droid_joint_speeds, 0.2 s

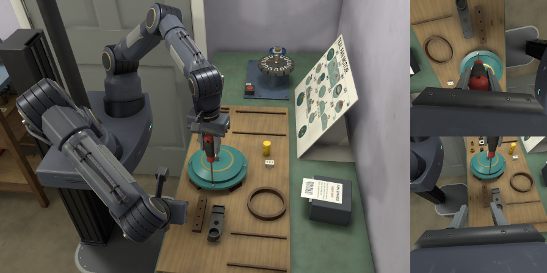R joints 50 26 9 78 15 93 -132, 389 -419 212, 1 71 -71, 100 -2 0, 50. L joints -41 63 16 53 -27 83 -47, 452 -197 208, -1 0 -100, -96 27 1, 33. Torso joints 528. Base. Camera 605 -986 958, -15 74 -66, 99 15 -6

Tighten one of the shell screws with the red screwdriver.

[0.00, 0.00, 0.00, 0.00, 0.00, 0.00, 0.00, 0.54, -0.16, -0.04, -0.38, 0.03, 0.33, -0.09, 1.92, 1.00, 0.000, 0.000, 0.000, 0.00]
